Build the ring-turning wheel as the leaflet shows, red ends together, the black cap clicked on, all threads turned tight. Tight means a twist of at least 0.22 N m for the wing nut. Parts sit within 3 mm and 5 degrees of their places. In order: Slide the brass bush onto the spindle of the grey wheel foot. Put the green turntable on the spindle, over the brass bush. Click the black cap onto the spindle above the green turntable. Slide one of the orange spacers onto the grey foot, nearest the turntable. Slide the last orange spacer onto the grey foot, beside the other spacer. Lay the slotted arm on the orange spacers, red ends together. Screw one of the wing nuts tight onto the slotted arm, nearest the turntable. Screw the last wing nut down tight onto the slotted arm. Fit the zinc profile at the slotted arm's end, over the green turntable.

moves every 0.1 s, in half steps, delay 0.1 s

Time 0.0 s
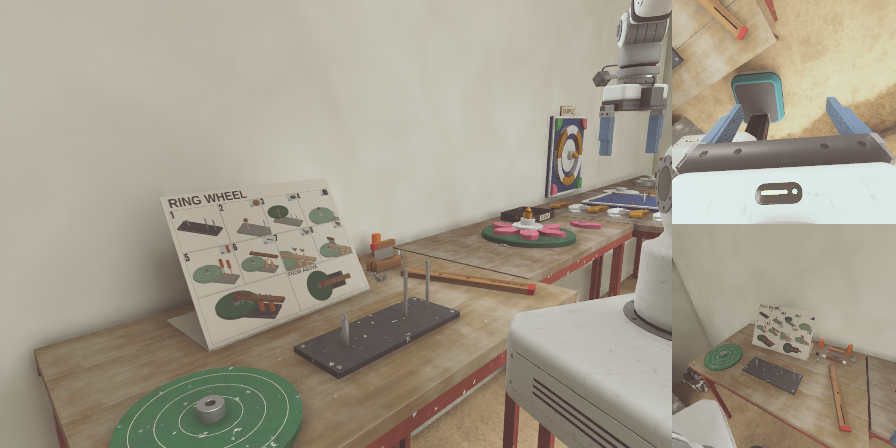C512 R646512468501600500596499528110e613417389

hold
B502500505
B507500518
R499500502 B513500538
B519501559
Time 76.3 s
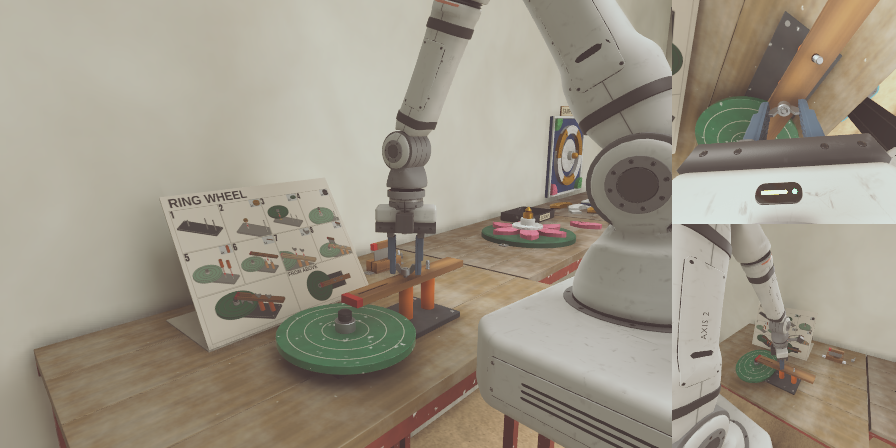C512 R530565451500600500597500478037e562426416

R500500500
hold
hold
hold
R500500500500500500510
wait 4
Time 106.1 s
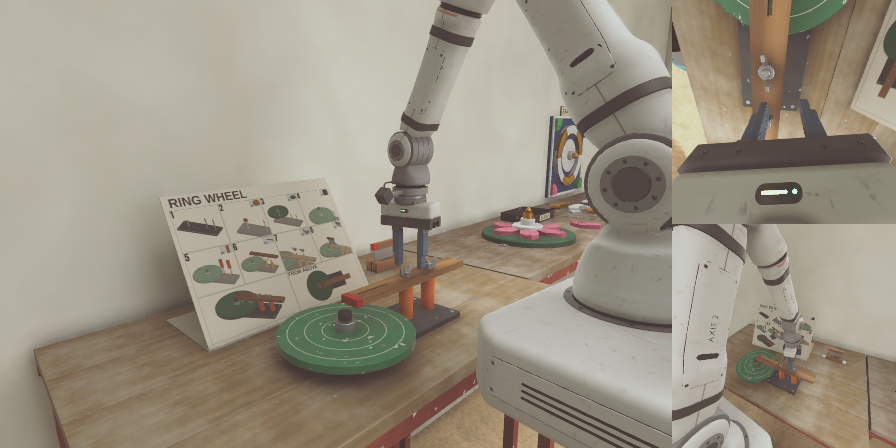C512 R534565465500600500419500558040e564429424

R531500537500478500500
R538500519500478500500
R538500495500478500500
R534500476500478500500
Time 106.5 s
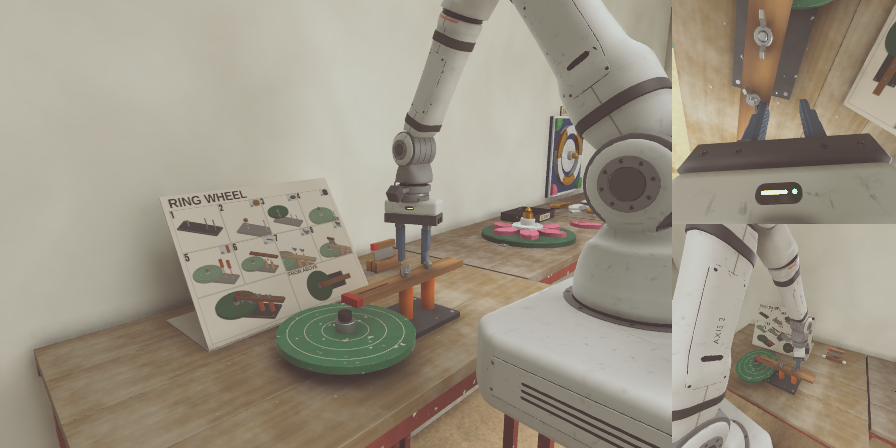C512 R540565471500600500411500545039e567429426

R519500457502478499500
R499500444502480499500
R478500445500480500500
R471500456500480500500
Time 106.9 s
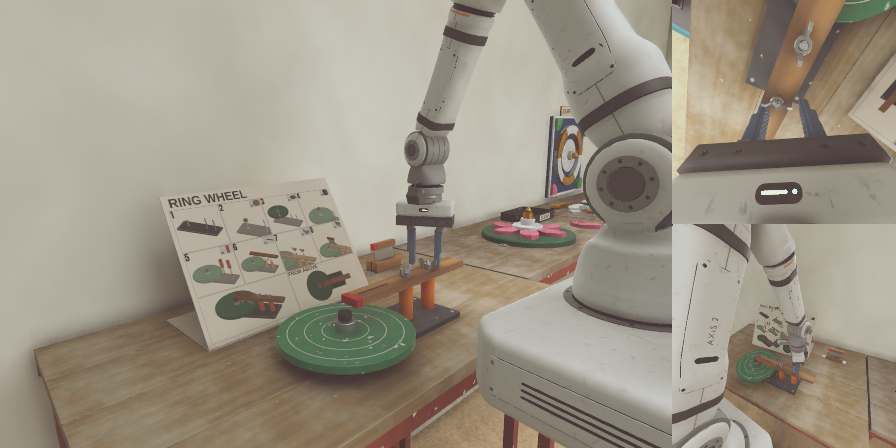C512 R542565462500600501405500531040e567426421

R490502483500486500500
R514502502
R528502519
R526504526
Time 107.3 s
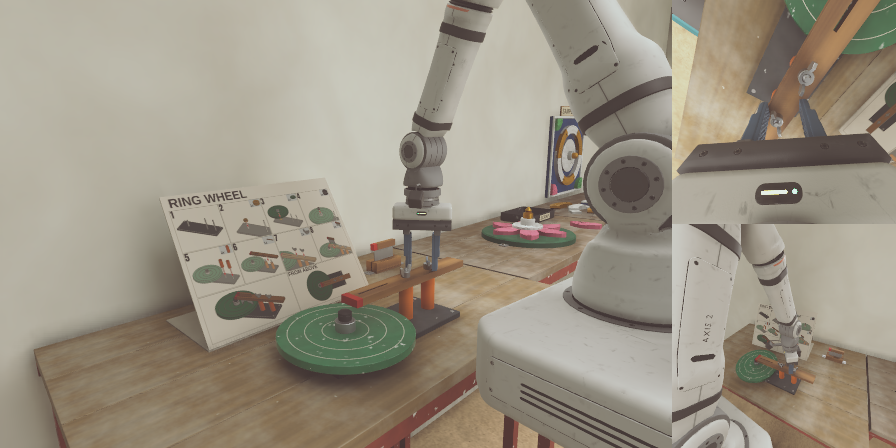C512 R540566459500600501403500524040e567426420

R516504518
hold
hold
hold
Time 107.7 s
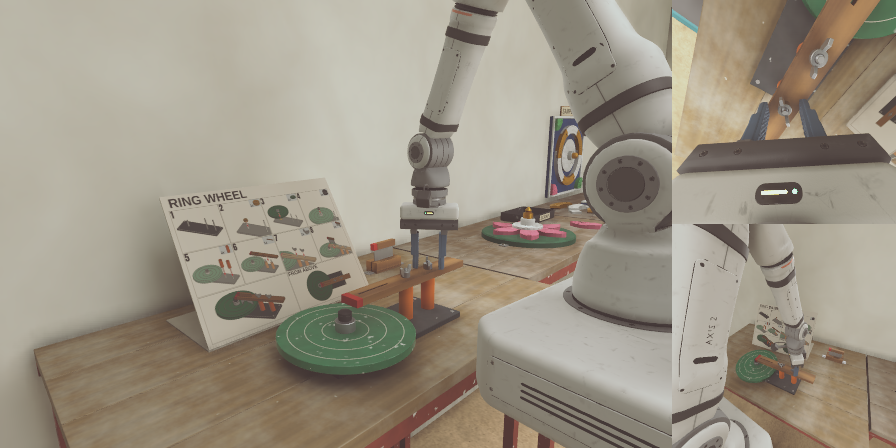C512 R544566463500600500403500524040e568427423

hold
R500500500500500500460
hold
hold
hold
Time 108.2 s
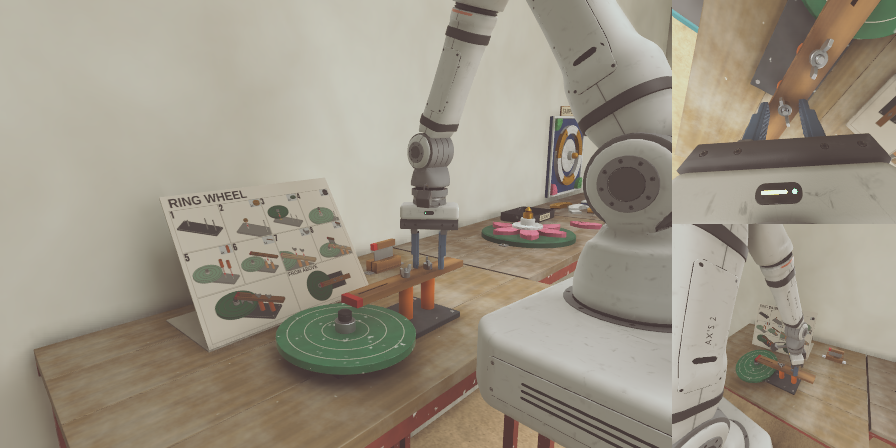C512 R544566463500600501403500524029e568427423

hold
hold
hold
hold
R502498499500522500500
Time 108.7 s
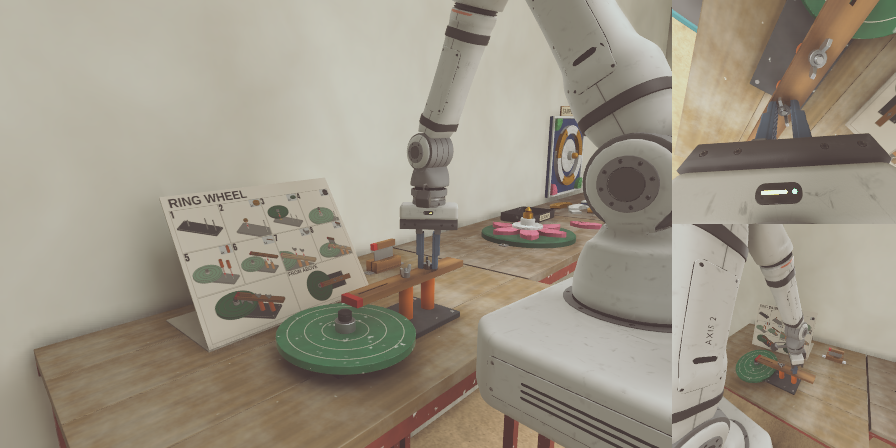C512 R544566463500600501403500524017e568427423

R502498499500564500500
R502498499498582501500
R502498499498570501500
R502498499500550500500
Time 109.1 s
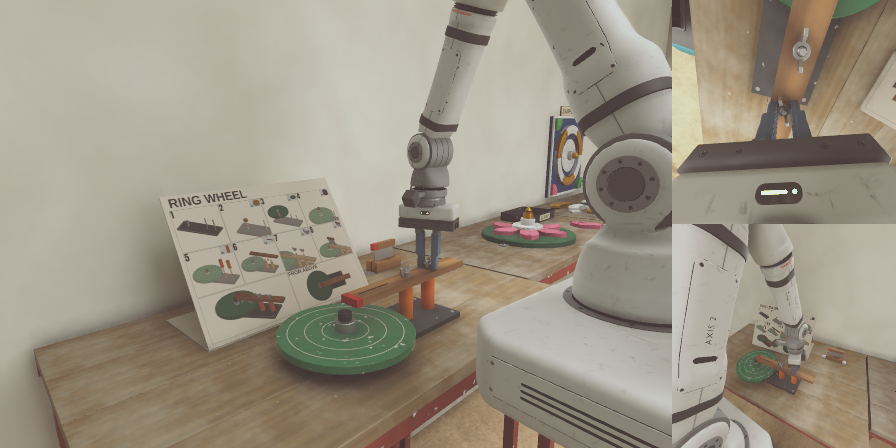C512 R544566463499600500420499560017e568427423

R502498499499544498500
R502498499499542498500
R502500499500542500500
R502500499500540500500
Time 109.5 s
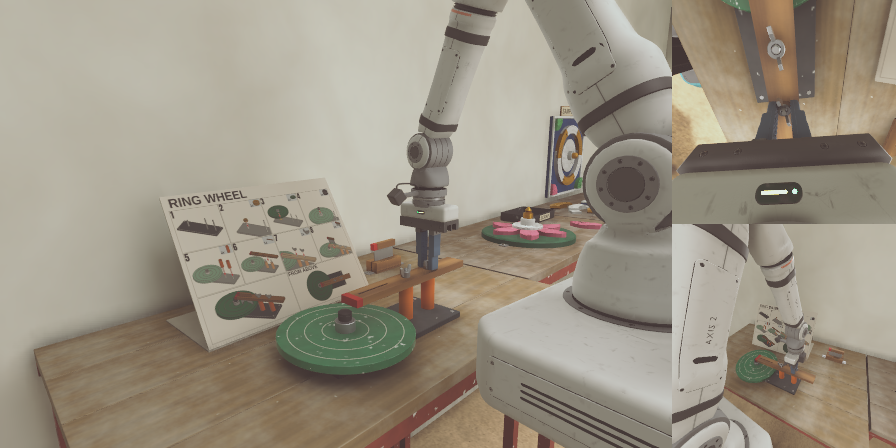C512 R544566463500600500442500582016e568427423

R502500499500542500500
R502500499500542500500
R502500499500542500500
R502500499500542500500
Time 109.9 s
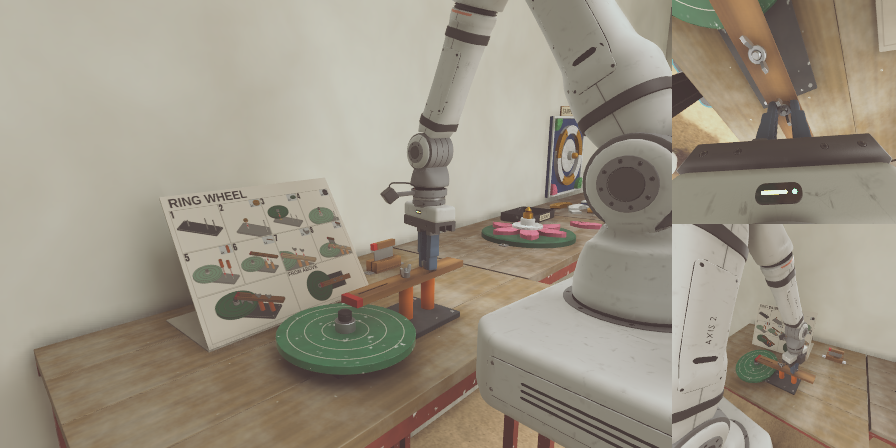C512 R544566463500600500468500595016e568427423

R502498499500542500500
R502498499500540500500
R502498499500540500500
R502498499500542500500
